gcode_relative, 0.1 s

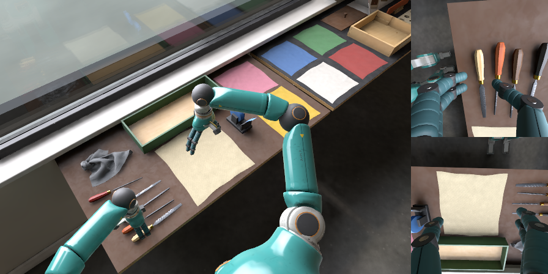R 543 -274 250, 0 0 -100, 0 100 0, 126, tips 0 -75 146, 12 74 147, -12 74 147. L 504 93 81, -1 -1 -100, 98 -18 -1, 43, tips 0 31 145, 12 -30 146, -12 -30 146. Base. Camera 56 150 1119, 45 -40 -80, -68 -73 -2

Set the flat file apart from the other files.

T2 G91 G1 X-1.4 Y-1.7 Z-3.9 A0.1 B-0.1 C2.4 S37.8
T2 M100 (thumb) 0.0 -2.9 -0.5
T2 M100 (index) 0.0 1.2 -0.3
T2 M100 (middle) 0.0 1.2 -0.3
